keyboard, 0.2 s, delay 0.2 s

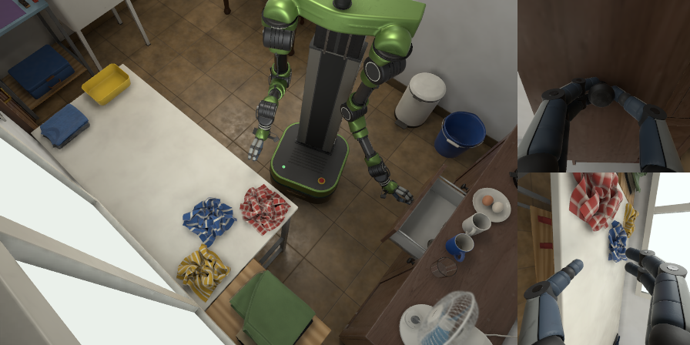R -68 1471 761, -35 47 -81, -18 -88 -43, 60, tips 0 -39 145, 12 39 147, -12 38 146. L 726 1746 633, 73 2 -68, -2 100 1, 12, tips 0 16 144, 12 -14 145, -12 -13 145. Base. Camera 1827, -3 91 42, 100 3 0

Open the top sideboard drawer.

L> a8 w7 x12
